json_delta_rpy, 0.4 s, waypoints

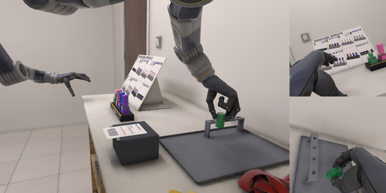R 393 -561 939, 1 0 -100, 22 -98 0, 19, tips 15 32 123, 24 65 125, 6 66 124, -10 42 57, -22 42 51. L 604 197 929, 16 -73 -66, -57 48 -66, 96, tips 15 12 123, 21 -106 124, 4 -106 125, -13 -107 122, -28 -104 102. Base. Camera -263 -584 1149, 89 39 -24, 41 -91 1

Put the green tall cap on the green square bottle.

{"right": {"position": {"x": 35.5, "y": 89.5, "z": 42.8}, "rotation": {"roll": -0.1, "pitch": 0.5, "yaw": 3.9}, "grip": 0.04, "thumb": {"thumb_x": 4.0, "thumb_y": 25.0, "thumb_z": -10.0}, "index": {"index_x": -2.1, "index_y": -13.0, "index_z": -4.0}, "middle": {"middle_x": 0.0, "middle_y": -13.0, "middle_z": -5.0}, "ring": {"ring_x": 0.0, "ring_y": 2.0, "ring_z": -1.0}, "little": {"little_x": 0.5, "little_y": -0.2, "little_z": 0.2}}, "left": {"position": {"x": 0.2, "y": 0.4, "z": -0.2}}, "base": {"forward": 0.0, "left": 0.1, "turn_left": 0.0}}
